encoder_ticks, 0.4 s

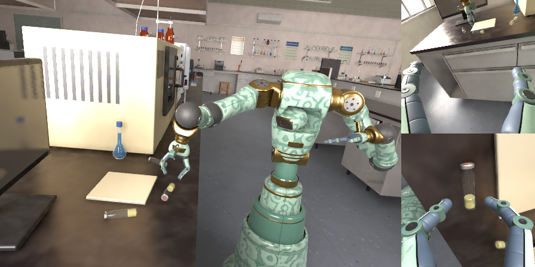R joints 70 44 -39 55 44 -104 88, 485 -407 76, -1 -19 -98, -5 -98 19, 31, tips 0 -21 97, 0 21 97. L joints 5 39 0 144 -93 53 -135, 308 65 175, 39 -91 -15, -88 -32 -34, 83, tips 0 50 96, 0 -49 97. Torso joints 352. Camera 1127 -261 391, -95 -12 -28, -15 99 8
2845,2548,1608,2671,2547,861,3048,31,0,-21,97,0,21,97,2103,2492,2053,3690,986,2655,510,83,0,50,96,0,-49,97,352

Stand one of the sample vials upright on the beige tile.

2791,2541,1613,2633,2540,938,3035,31,0,-22,97,0,21,97,2103,2492,2053,3690,986,2655,510,83,0,50,96,0,-49,97,352
